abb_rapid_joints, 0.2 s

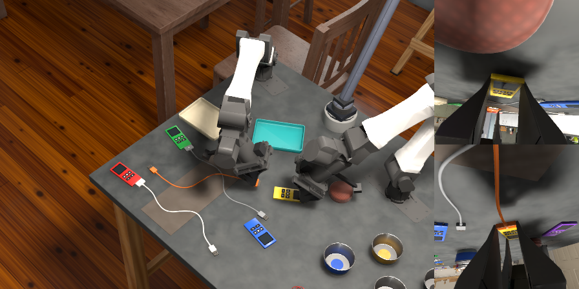R joints 40 47 58 75 55 -90, 380 47 41, -37 45 -81, -77 -64 -1, 25. L joints 27 -19 148 16 79 -16, 285 160 19, 40 -43 -81, 73 68 0, 39. Camera 1100 819 1392, -40 -52 -75, -81 59 2
T_ROB_R: MoveAbsJ [39.7,47.1,57.8,74.6,54.5,-89.9], vmax, fine, tool0;
T_ROB_R: g_MoveTo 24.8;
T_ROB_L: MoveAbsJ [27.3,-18.6,148.4,15.9,78.5,-16.3], vmax, fine, tool0;
T_ROB_L: g_MoveTo 38.8;

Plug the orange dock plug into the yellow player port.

T_ROB_R: MoveAbsJ [40.1,47.5,58.3,73.5,54.5,-89.4], vmax, fine, tool0;
T_ROB_R: g_MoveTo 14.8;
T_ROB_L: MoveAbsJ [26.4,-17.6,148.4,16.0,76.0,-20.2], vmax, fine, tool0;
T_ROB_L: g_MoveTo 28.8;
